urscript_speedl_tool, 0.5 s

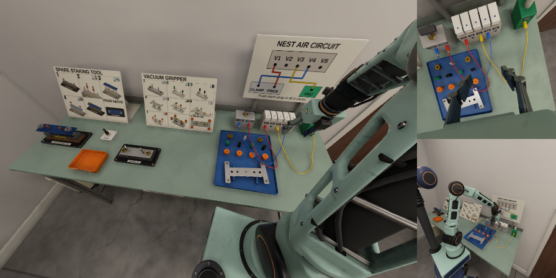R 375 454 387, 2 96 27, 99 1 -14, 80. Base. Camera 649, 0 79 61, 100 0 0

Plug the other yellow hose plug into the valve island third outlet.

halt
